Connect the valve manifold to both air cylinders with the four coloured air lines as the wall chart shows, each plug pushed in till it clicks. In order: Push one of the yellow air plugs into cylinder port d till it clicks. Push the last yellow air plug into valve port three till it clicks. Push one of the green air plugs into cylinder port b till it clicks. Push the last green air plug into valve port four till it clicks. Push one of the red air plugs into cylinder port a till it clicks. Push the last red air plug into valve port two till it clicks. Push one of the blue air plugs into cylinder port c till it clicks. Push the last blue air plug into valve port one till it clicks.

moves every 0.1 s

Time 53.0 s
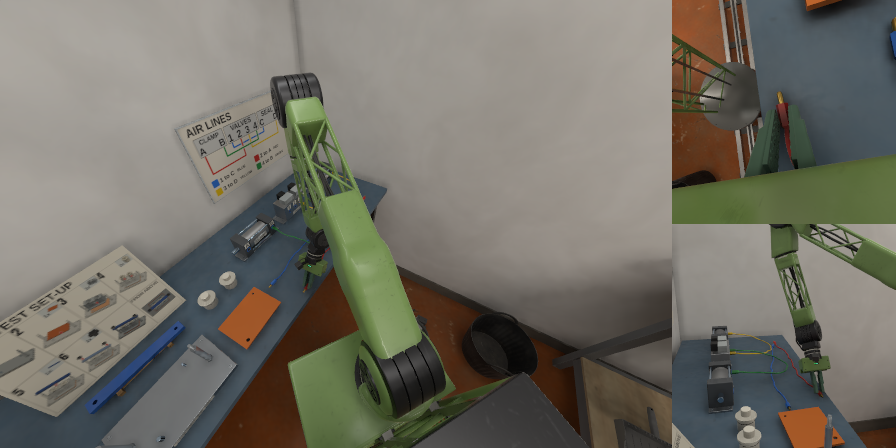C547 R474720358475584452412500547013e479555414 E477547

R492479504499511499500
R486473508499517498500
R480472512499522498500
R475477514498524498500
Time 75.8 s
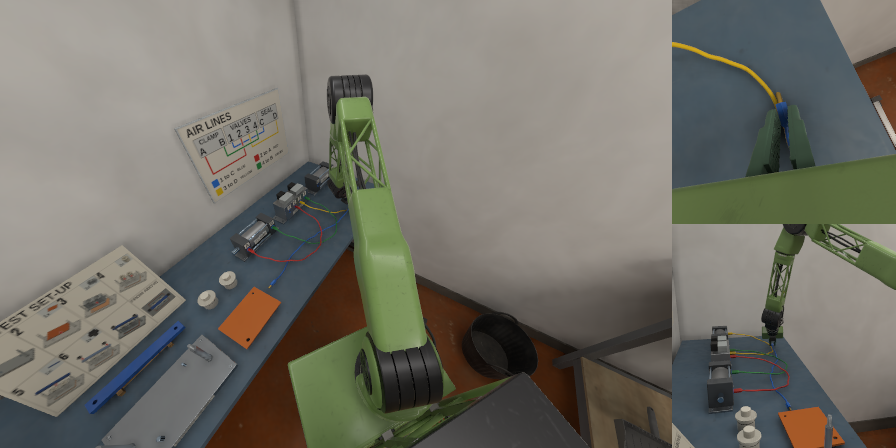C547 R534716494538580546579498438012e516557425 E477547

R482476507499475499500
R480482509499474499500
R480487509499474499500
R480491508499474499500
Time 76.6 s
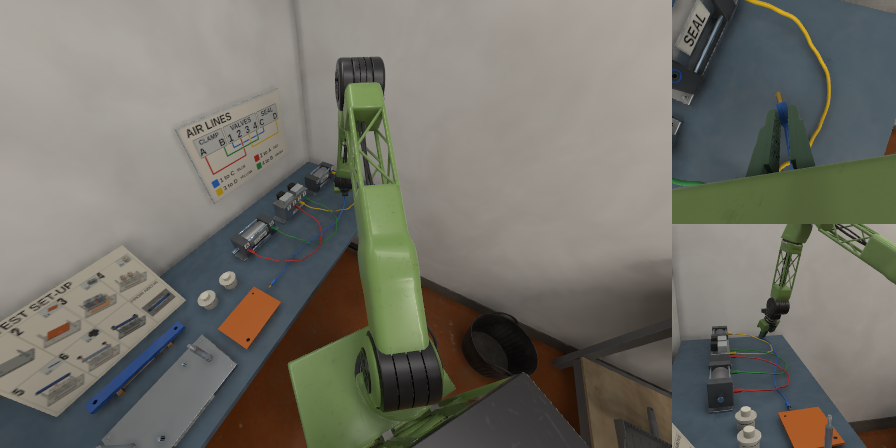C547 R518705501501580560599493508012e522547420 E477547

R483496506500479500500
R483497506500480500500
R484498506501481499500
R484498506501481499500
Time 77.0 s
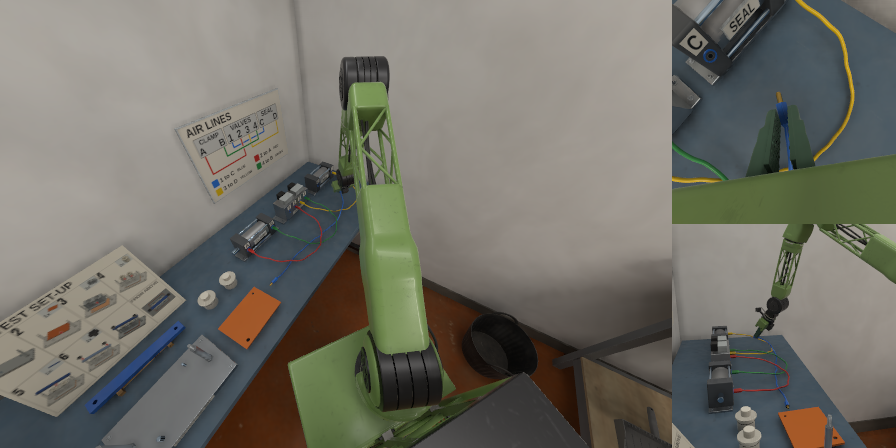C547 R510703504485580558593491537012e524547420 E477547

R484499506501481500500
R483501506500482500500
R481502507500481499500
R480504507501480499500
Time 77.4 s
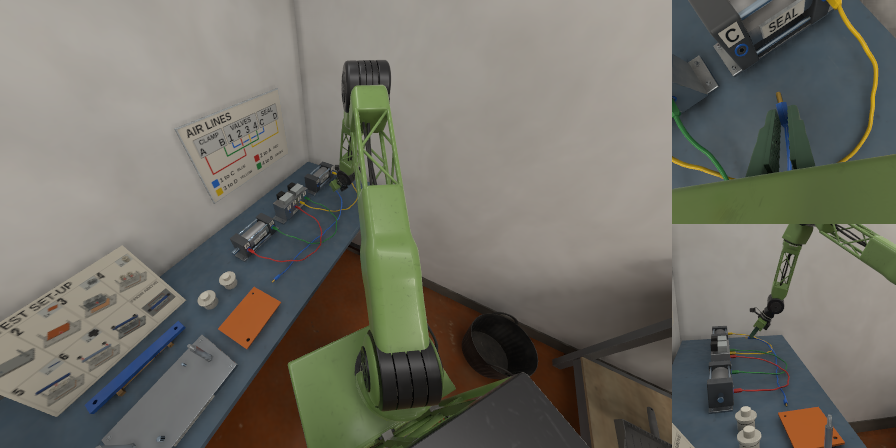C547 R503704506470580552578490561012e526549422 E477547

R478507508501479500500
R477511508501479500500
R477511509501482499500
R478509510501485499500
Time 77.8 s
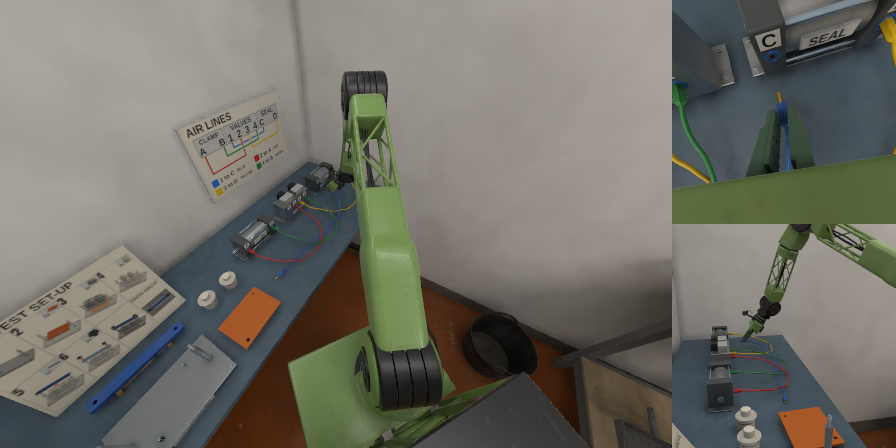C547 R493707510457580542557488581012e525557426 E477547

R483508510501491500500
R489505509
R494502505
R498501501
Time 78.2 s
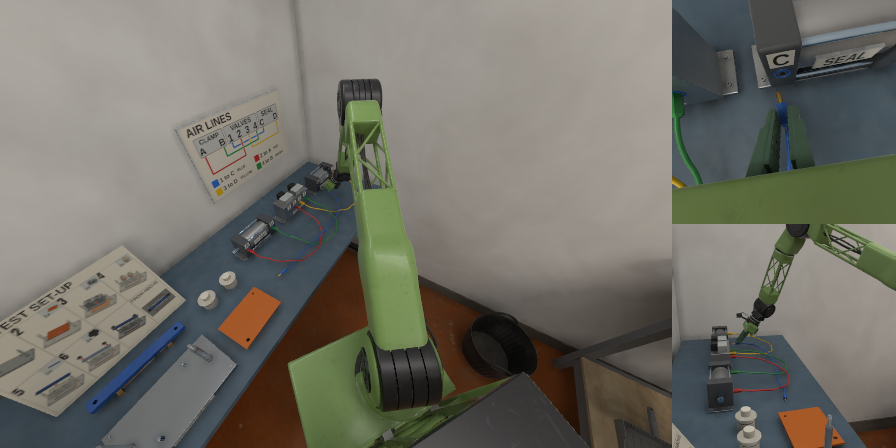C547 R488710514454580539550487585012e523561428 E477547

hold
hold
hold
hold
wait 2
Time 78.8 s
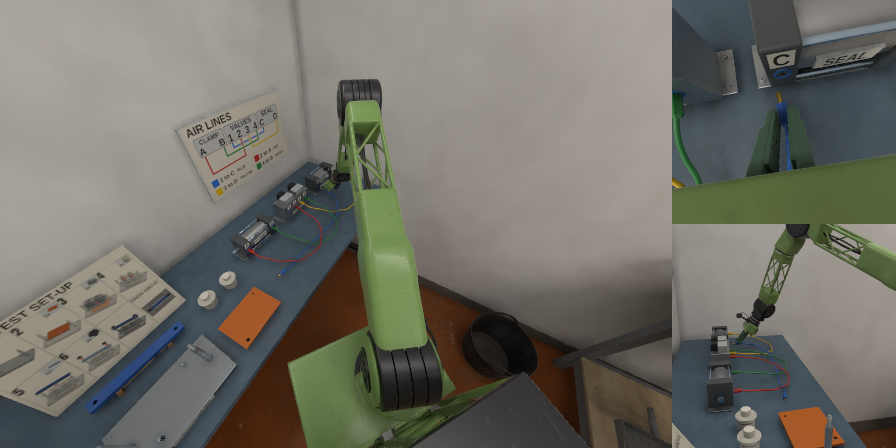C547 R488710514454580539551487585012e523561428 E477547

R501496505500504501500
R501493509500507501500
R499494508501505501500
R496498505
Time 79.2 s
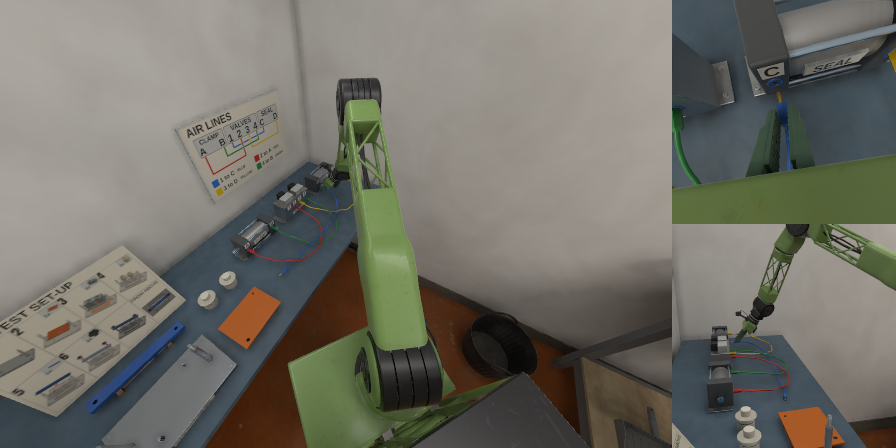C547 R487708517455579543557487582012e522561428 E477547

R493500504
R491500505
R491500505
R492501505
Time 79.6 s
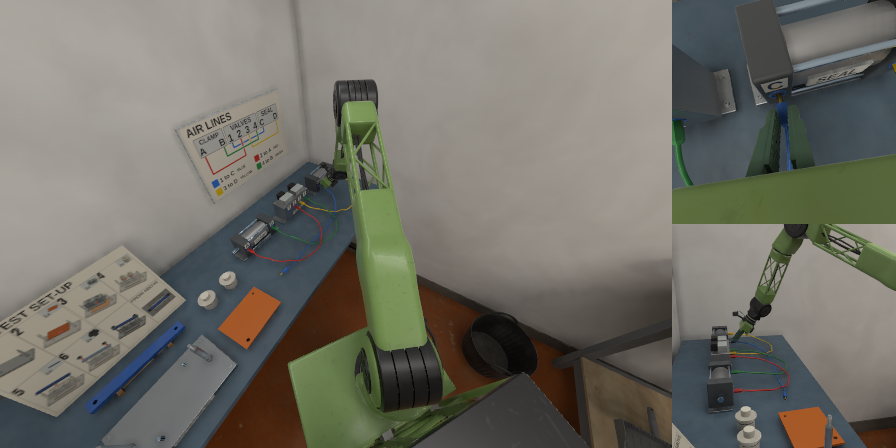C547 R484708519455579543556488582012e520562428 E477547

R491500506
R490500507
R490500507
R490499507
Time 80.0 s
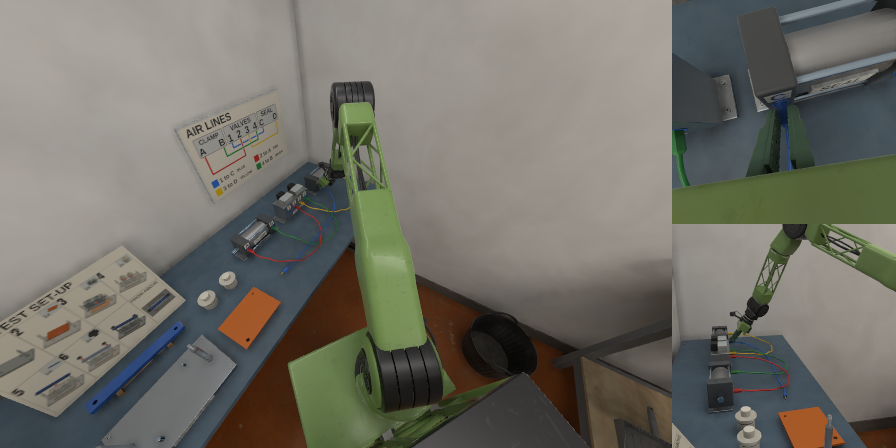C547 R481708520456579542556488582012e517563428 E477547

hold
hold
R498500503
R501500501
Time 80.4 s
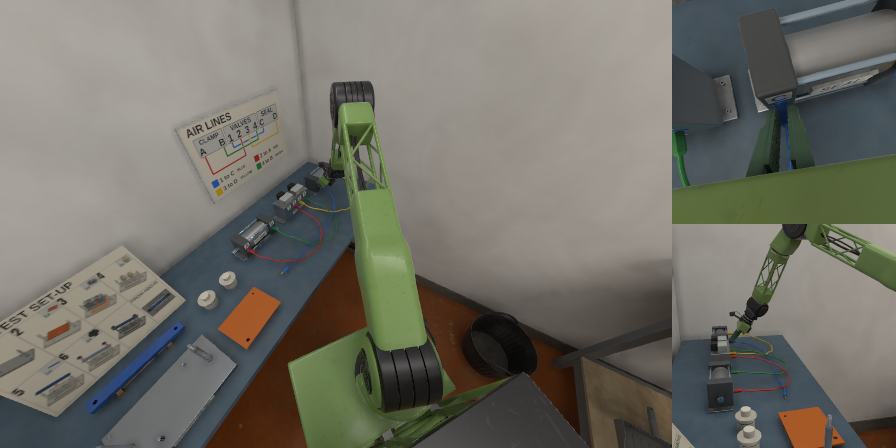C547 R481708520456579543556487582012e517563428 E477547

R501500501
hold
hold
R500500500
R501500500
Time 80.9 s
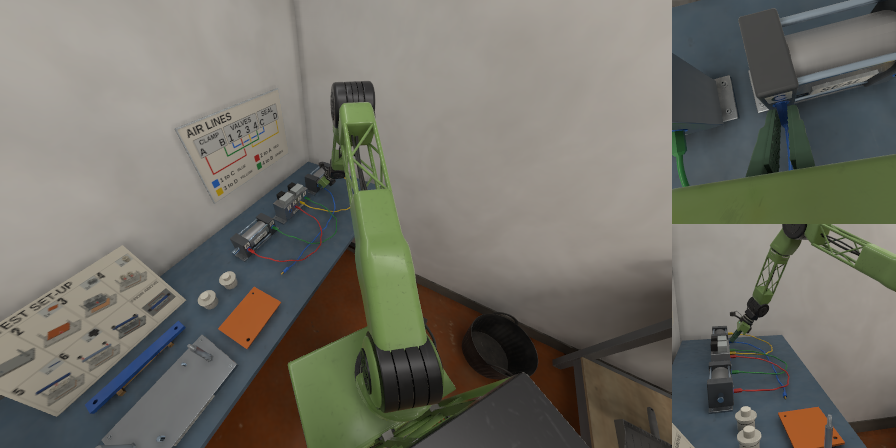C547 R481708520456579543556487582012e518563428 E477547

hold
hold
R502500500500500500512
hold
hold
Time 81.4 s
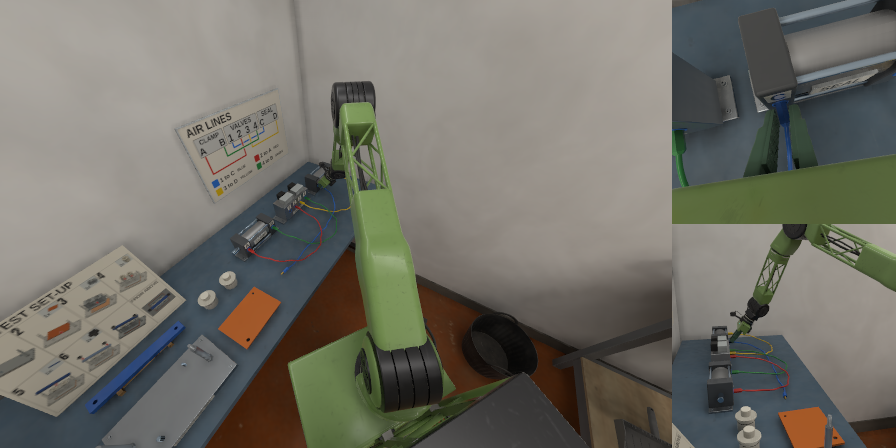C547 R482708520455578543556488582020e518563428 E477547

hold
R501494498
R504483496
R504475486499496500500
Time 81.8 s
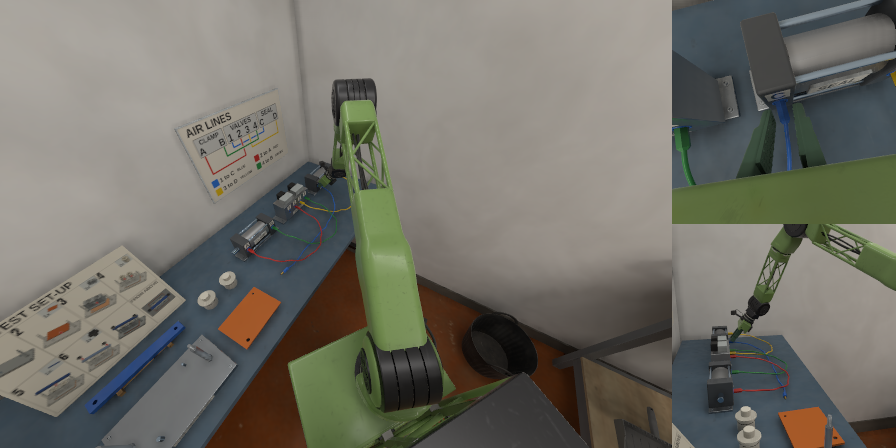C547 R483705519455578543556487582024e519560427 E477547

R499477470499489500500
R494484456499484500500
R490492447498481499500
R487498443497479499500
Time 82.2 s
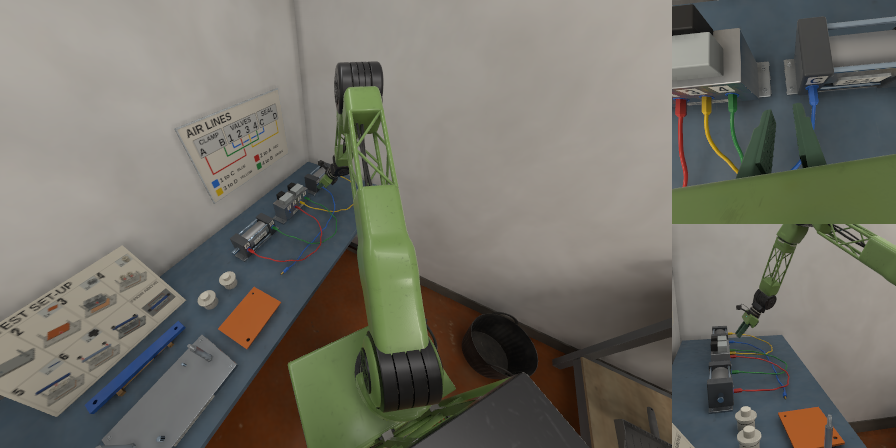C547 R481697502448579532538488592024e521549421 E477547

R486500442497478500500
R487500442497478500500
R487501442497478499500
R487502442497479499500
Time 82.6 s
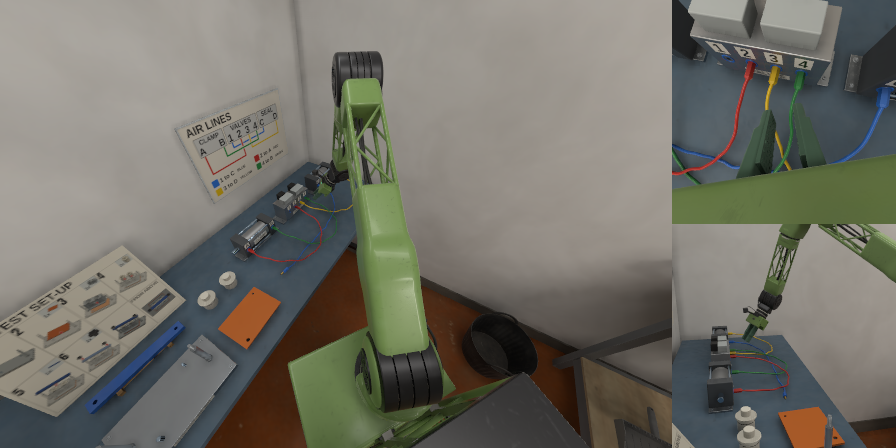C547 R475697477442581511507491599024e519543417 E477547

R488503442498480499500
R488504443498481499500
R487504443497481499500
R488504443497481499500
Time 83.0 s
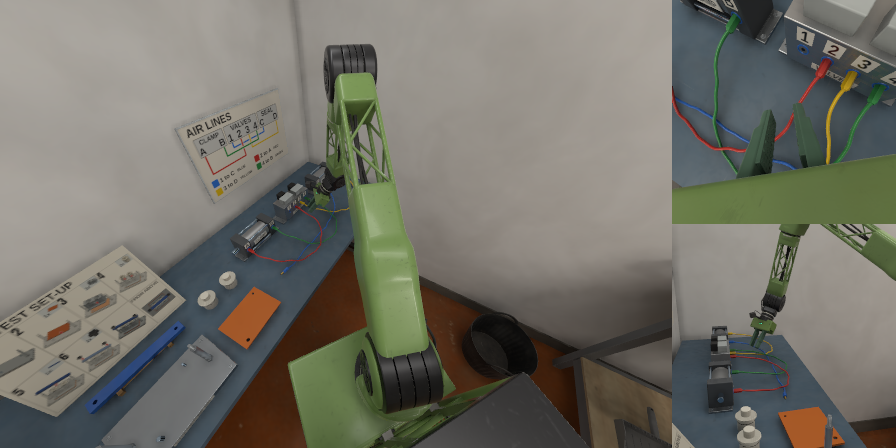C547 R470698452443582493479494598024e513540414 E477547

R488504443498481499500
R488504443498481499500
R489504444498481499500
R489506445499482498500
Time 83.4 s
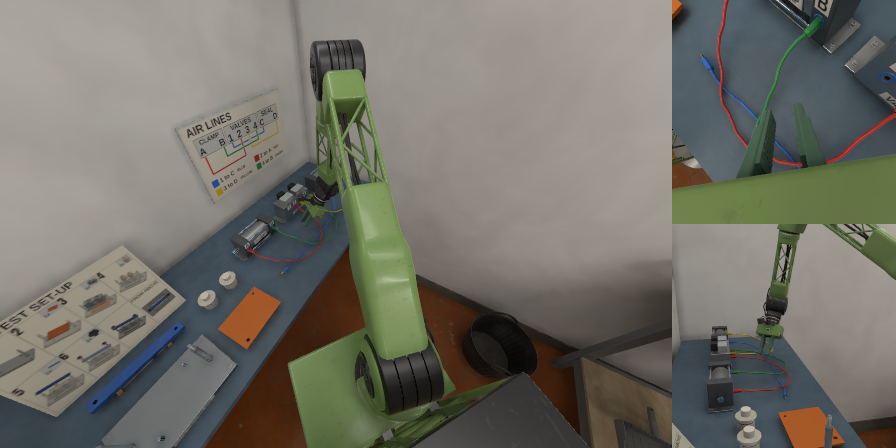C547 R465700428448582476453496588024e505537411 E477547

R489507447499483498500
R489509450498485498500
R491511452498486499500
R491512454499487499500
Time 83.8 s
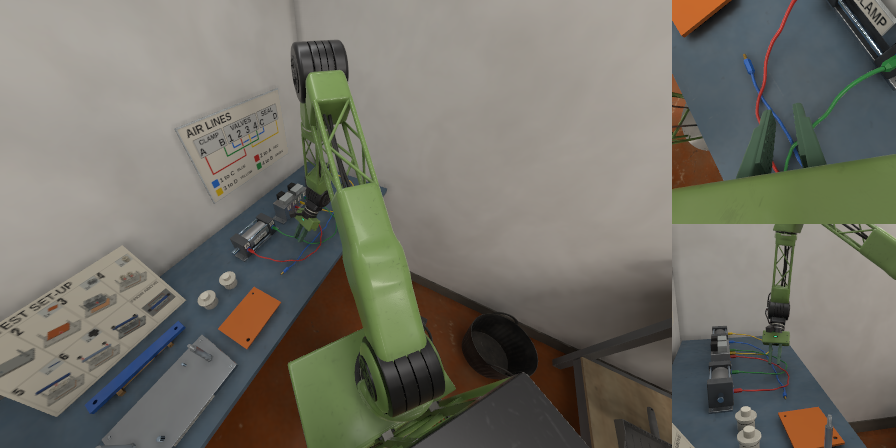C547 R460703406457583464434498575024e494538408 E477547

R491513456499488499500
R491513460499490499500
R490513466500492499500
R490512474500495499500
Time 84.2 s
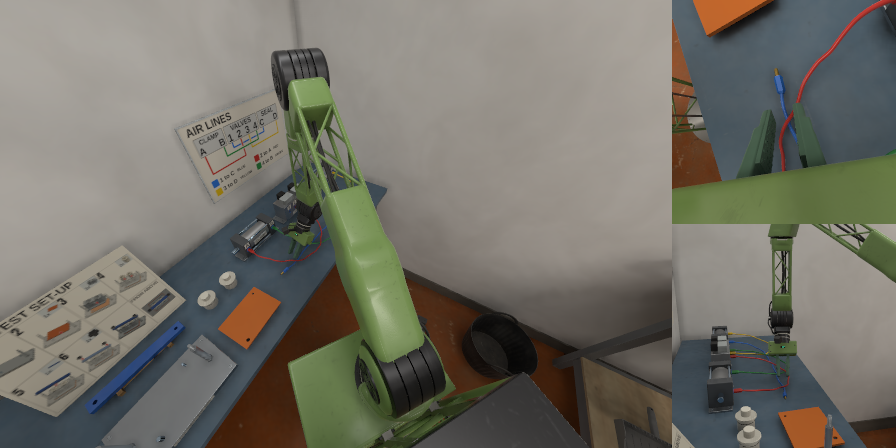C547 R456709389464583458423500564024e482541406 E477547

R490510483
R493507492
hold
R499500500
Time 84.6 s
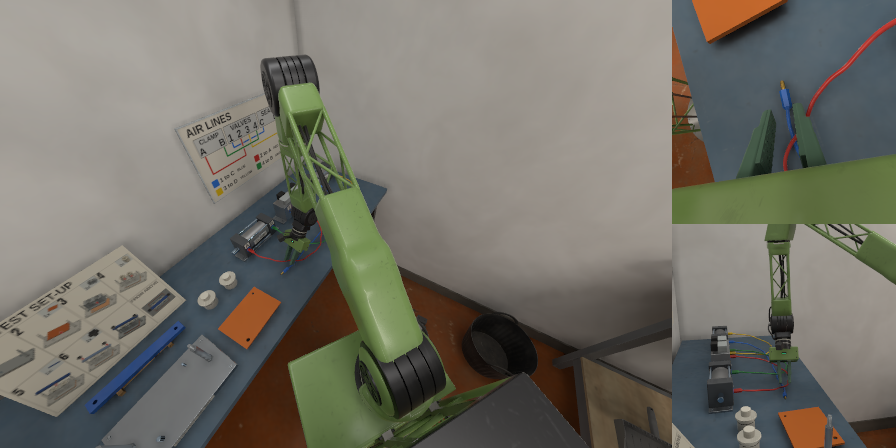C547 R453712384465583457422500563024e477544406 E477547

hold
hold
R495508496
R490515492
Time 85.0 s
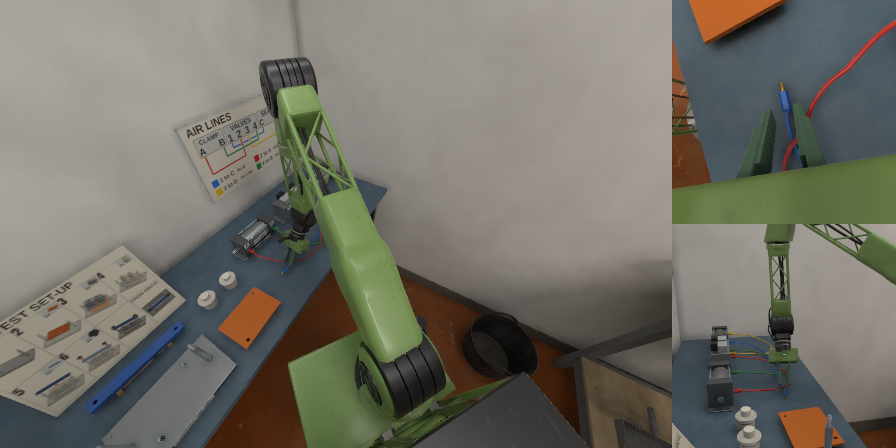C547 R451714383465583457422500563024e476545406 E477547

R489518490
R493516491
R496511495
R498507498
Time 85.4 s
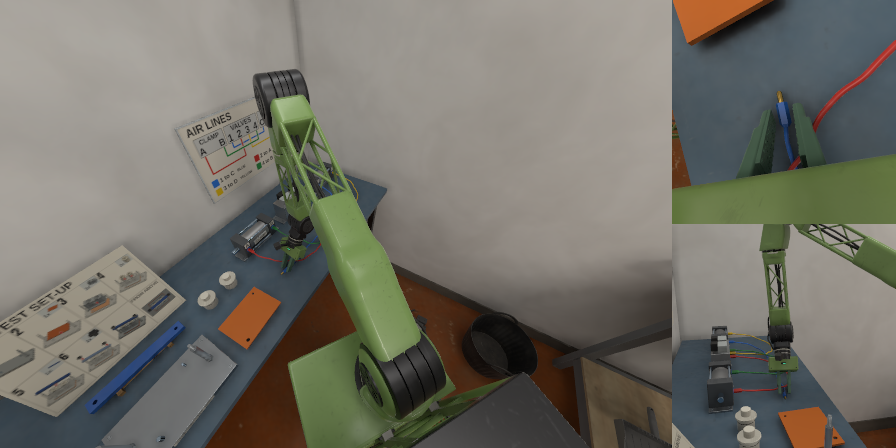C547 R448720380465583456422500563024e470552408 E477547

hold
hold
hold
R500500500500500501476
hold
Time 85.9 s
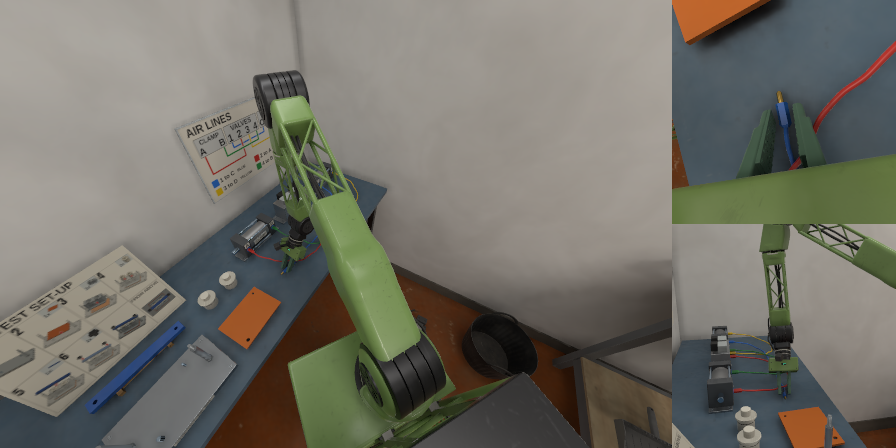C547 R448721380465583457422500563022e470553408 E477547

hold
hold
hold
hold
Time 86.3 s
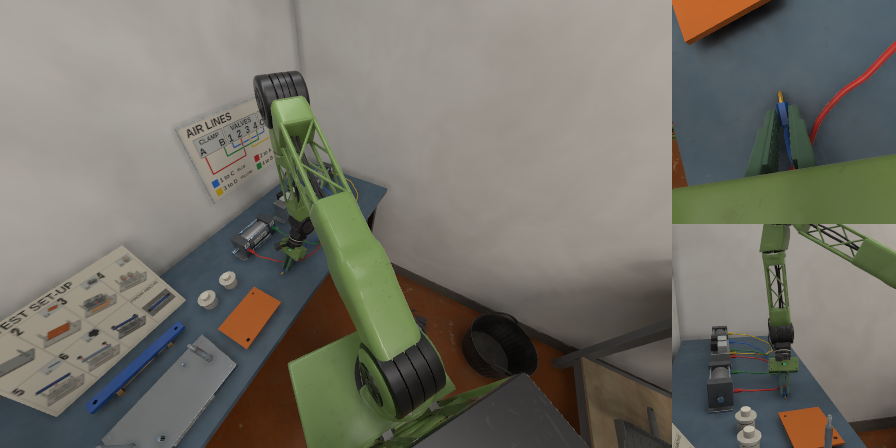C547 R448721380465583457422500563013e470553408 E477547

R499493501500503500500
R497481503500508500500
R495467508500514500500
R494457515500520500500
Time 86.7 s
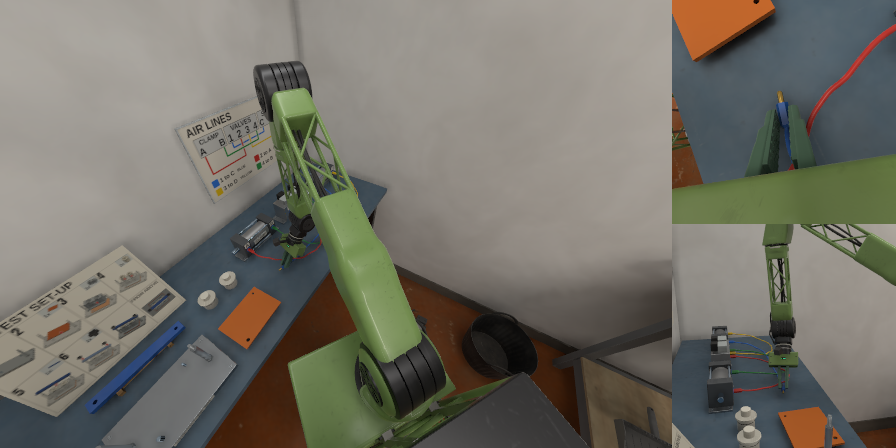C547 R447713382460583461430500572013e473545405 E477547

R495456524500524500500
R497462533500526500500
R499472542500527500500
R502479548500527500500
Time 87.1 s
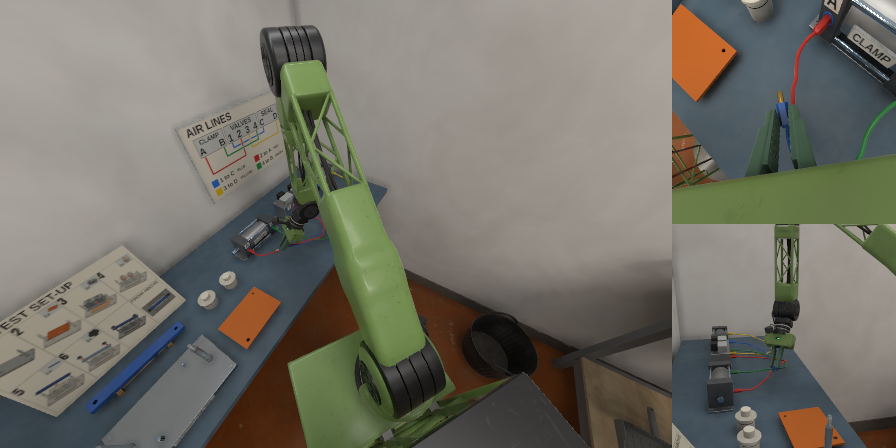C547 R445696396448583479462500593013e483529397 E477547

R504485551500527500500
R506491554501527500500
R508497556501527500500
R511502557501527500500
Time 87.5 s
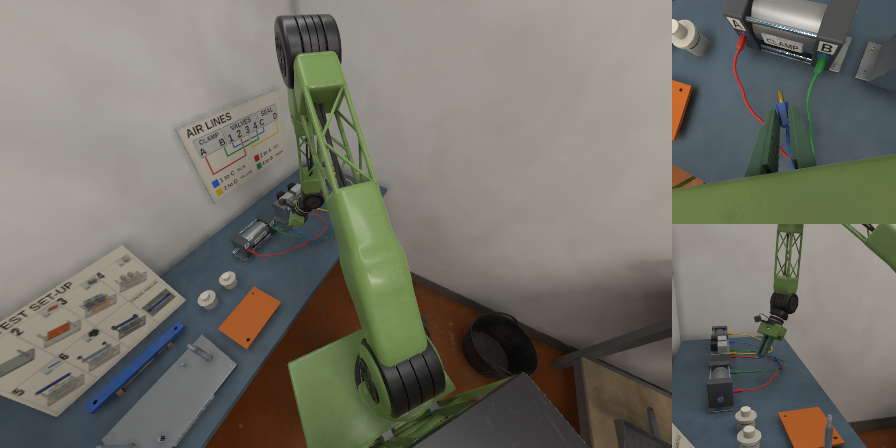C547 R448692419444583501502501600013e491526398 E477547

R513508557501526500500
R514513555501525500500
R514518551501522500500
R511523544501519499500
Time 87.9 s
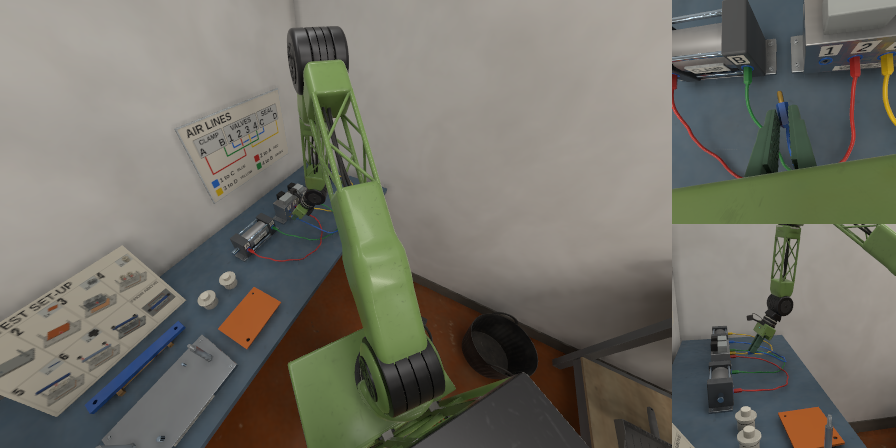C547 R454697442448583521538501592013e495532404 E477547

R506525535501514499500
R501525526500509499500
R496521520500505500500
R491513514
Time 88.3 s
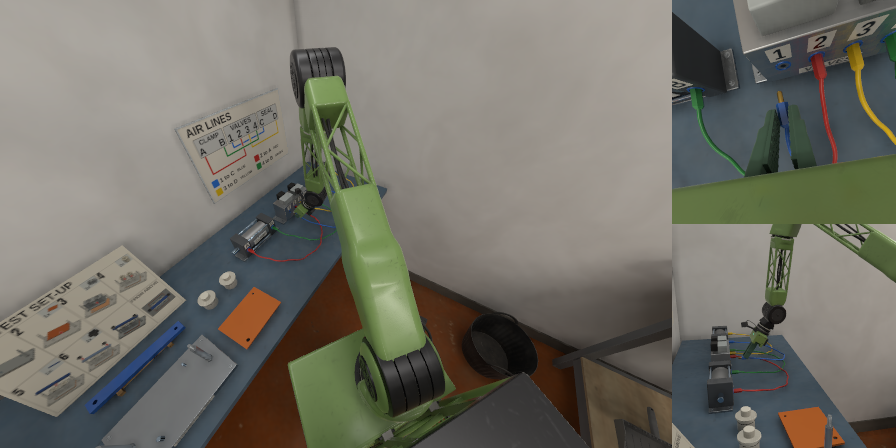C547 R455707455452583529552500585013e494542411 E477547

R492506508
hold
hold
R500500500
hold
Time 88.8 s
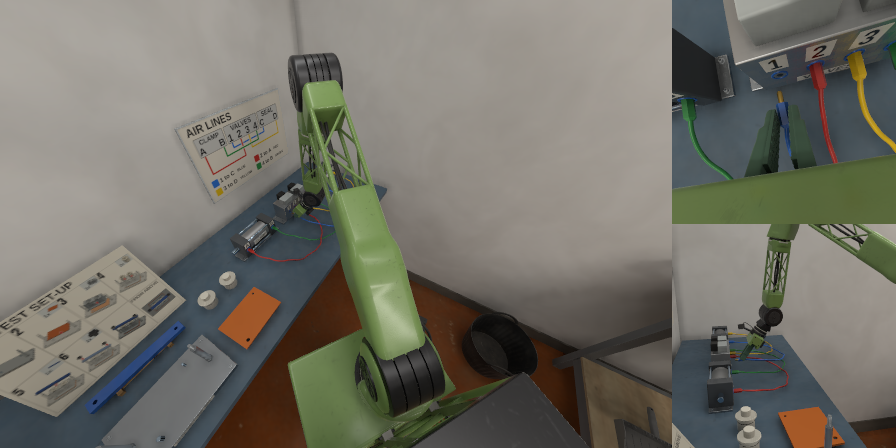C547 R453709457452583529552500585013e492544412 E477547

R499500502
R497501507500501500500
R494501509
R492501507
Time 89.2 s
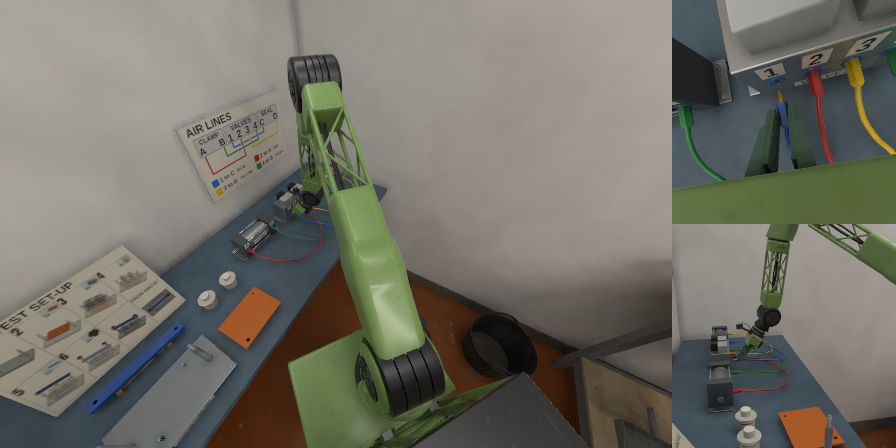C547 R452709460452583529553500585013e491545412 E477547

R491500505
R491500505
R491500505
R491499506
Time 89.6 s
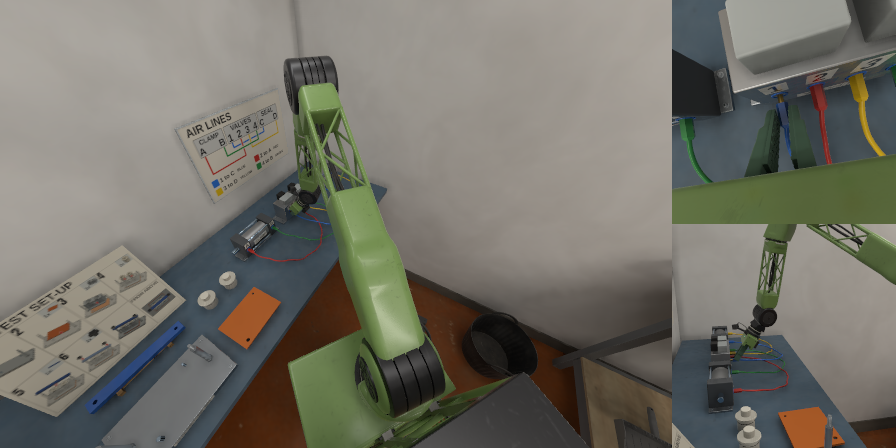C547 R448709462453583529553500585013e489546412 E477547

R490500507
R491500506
R491500506
hold
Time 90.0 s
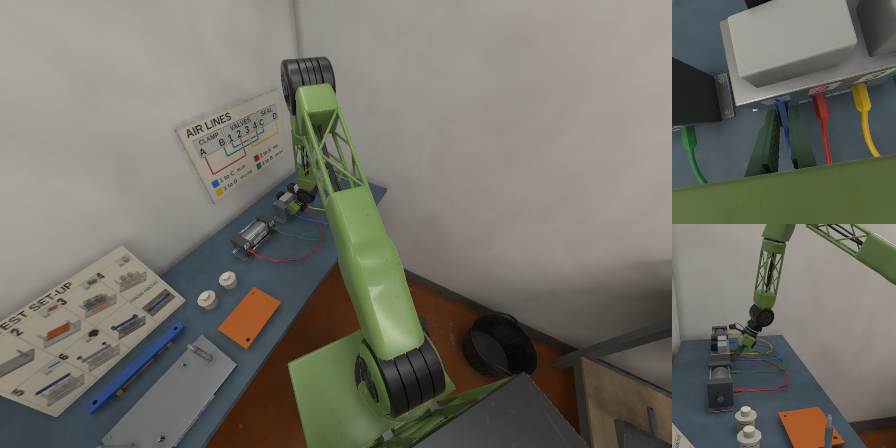C547 R446709463454584529553500585013e487546412 E477547

R496500504
R500500501
R501500500
R501500500
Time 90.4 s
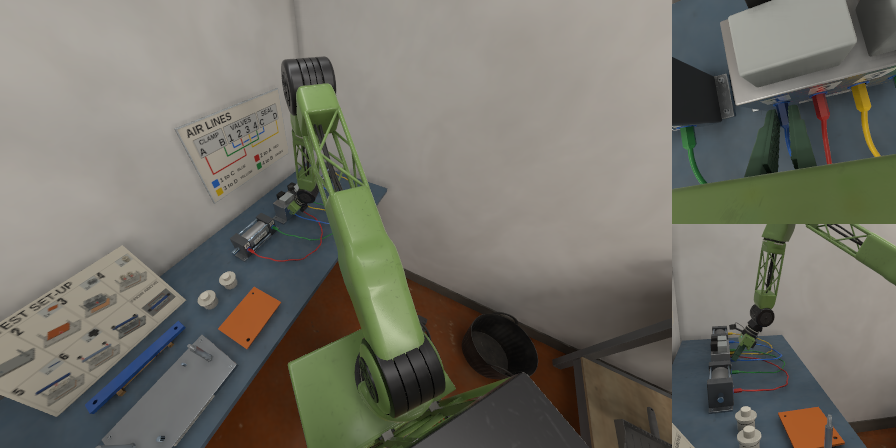C547 R446709463453583529553500585013e488546412 E477547

hold
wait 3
R502500499
hold
hold
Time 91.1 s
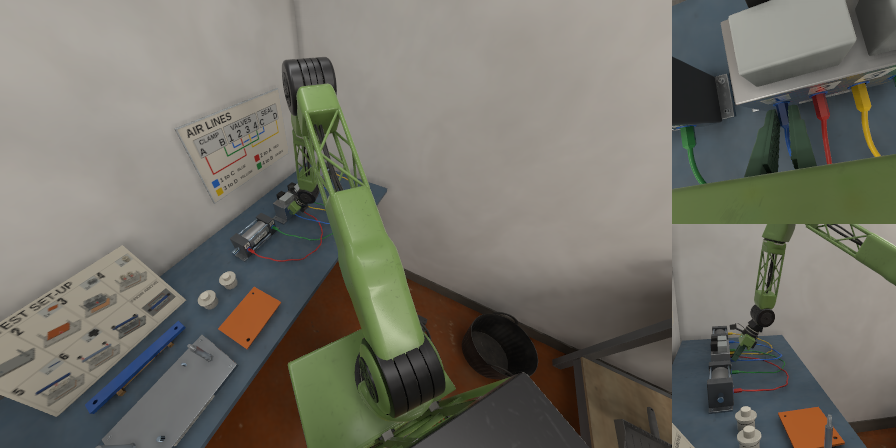C547 R446709463452583530553500585013e488546412 E477547

R498500502
R495500504
R494500504
R495500505
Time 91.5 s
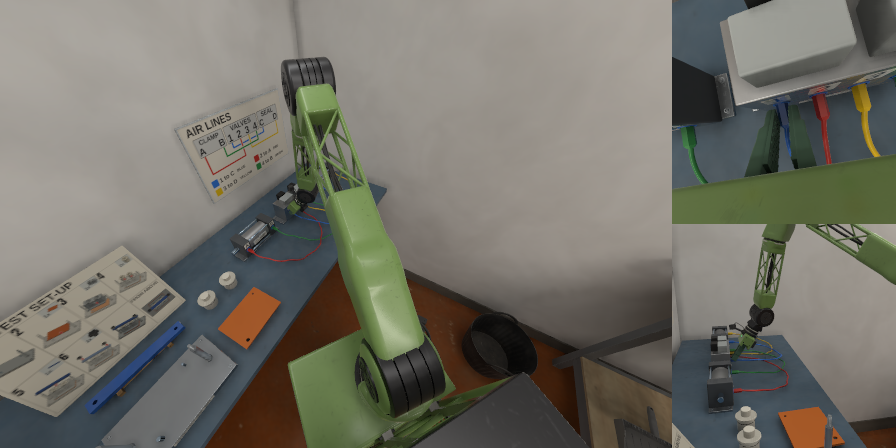C547 R446709463453584529553501585013e487546412 E477547

R498500503
R500500502
R501500501
hold
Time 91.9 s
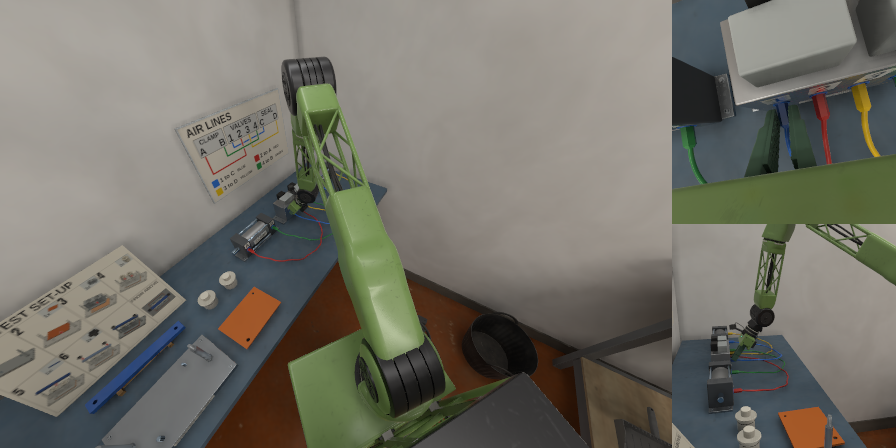C547 R446709463453583529553500585013e488546412 E477547

hold
R500500501500500500521
hold
hold
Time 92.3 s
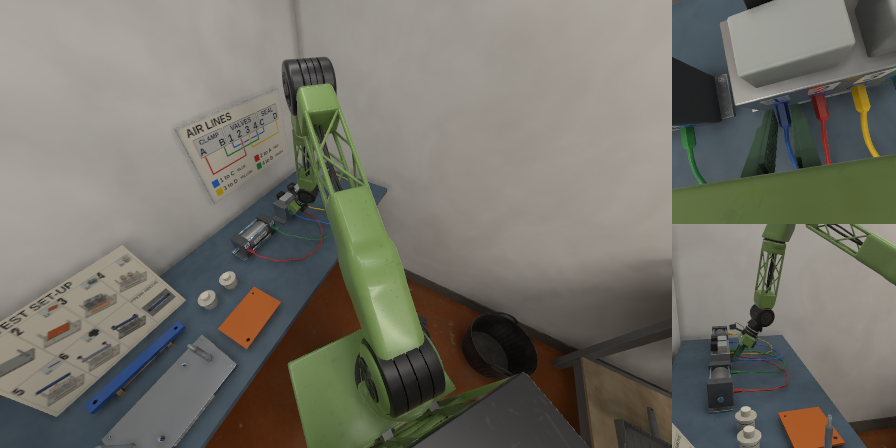C547 R446709463453583529553500585024e488546412 E477547

hold
hold
hold
R501494499
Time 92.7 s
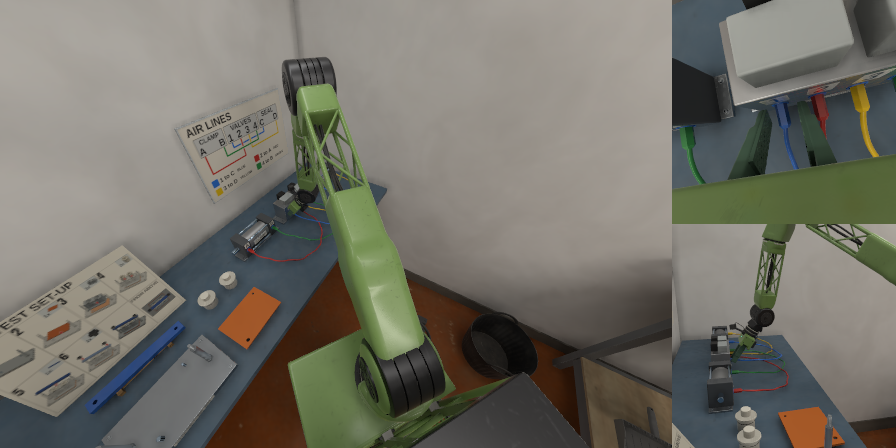C547 R446709463453583529553500585034e488546412 E477547

R504485497
R508474495
R513465493
R517460491501500501500
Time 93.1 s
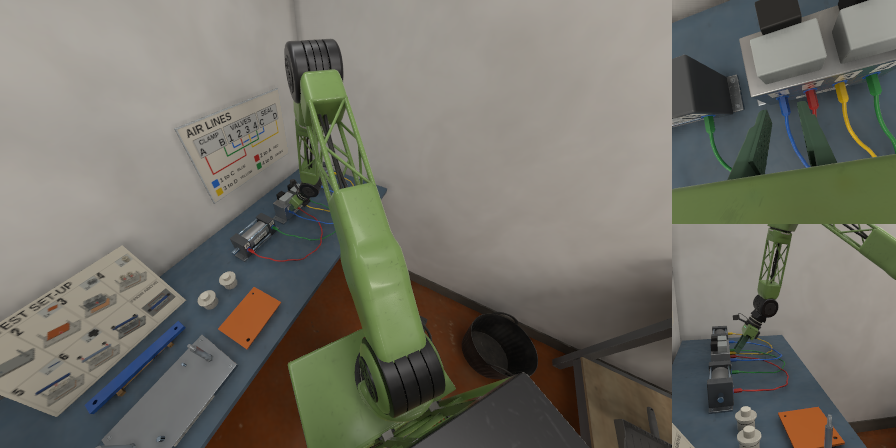C547 R451696461452583530553500585034e492537407 E477547

R521459490
R522461490
R520466491
R515472492
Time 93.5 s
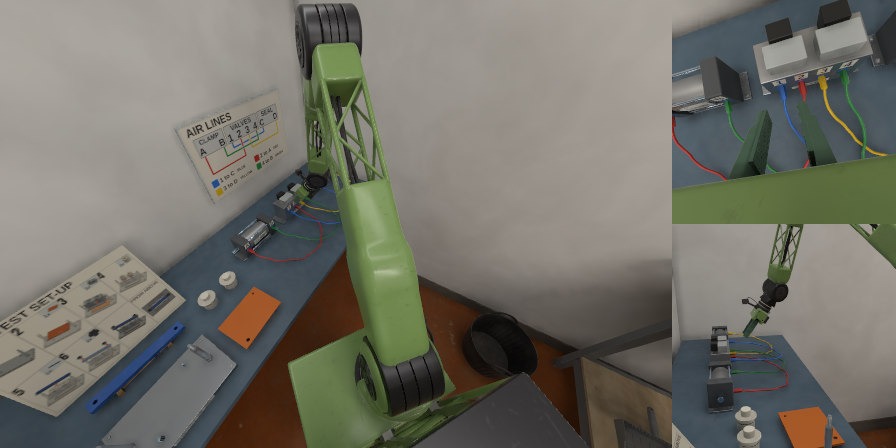C547 R460680457452582530553500585034e501522397 E477547

R511480495
R508488497500499501500
hold
R500500500500500500500
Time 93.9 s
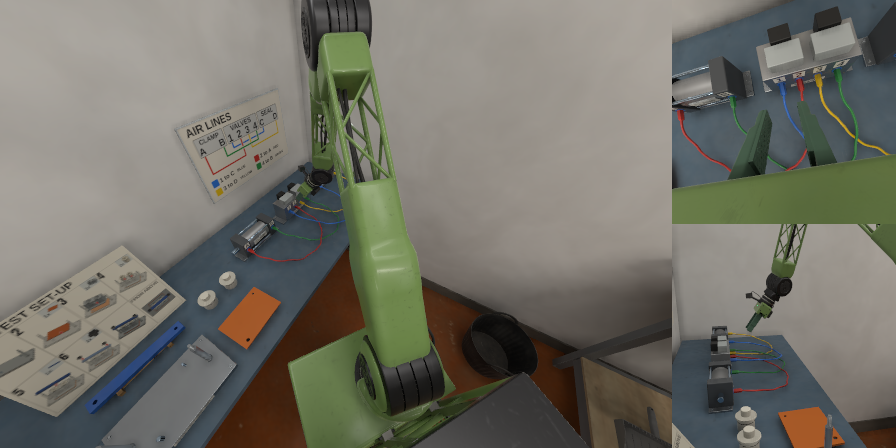C547 R462676455451582530552500585034e505517394 E477547

hold
hold
hold
hold
R499500500
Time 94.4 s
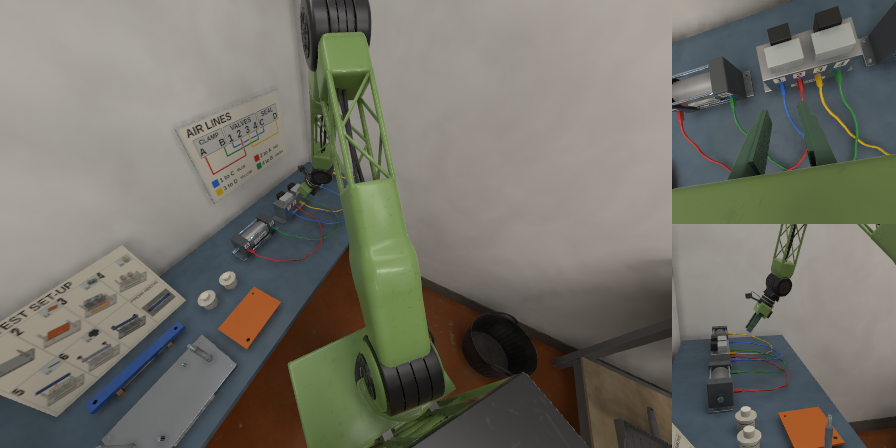C547 R462676455451582530553500585034e505517394 E477547

hold
hold
hold
hold
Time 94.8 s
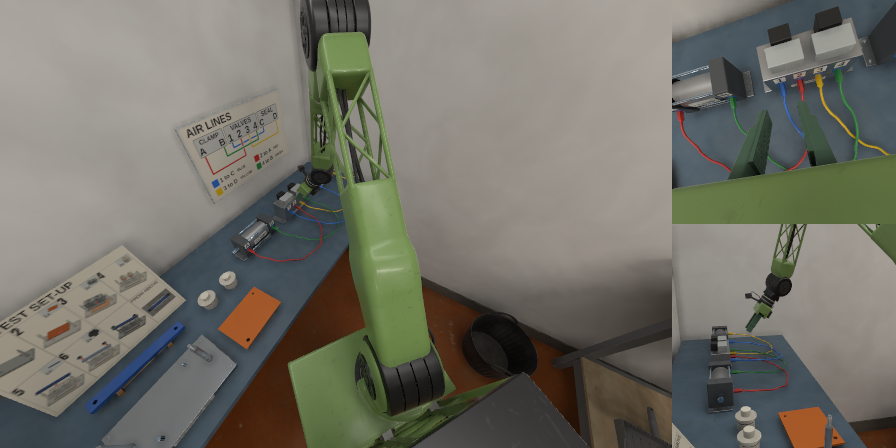C547 R462676455451582530553500585034e505517394 E477547

hold
hold
hold
hold
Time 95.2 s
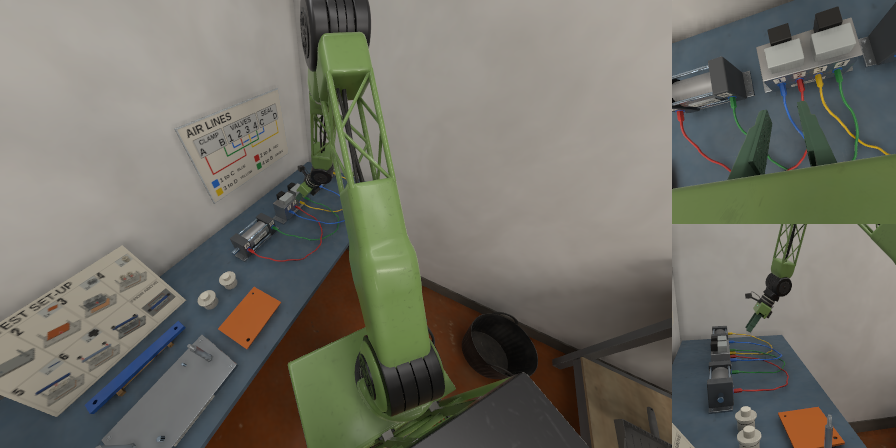C547 R462676455451582530553500585034e505517394 E477547

done
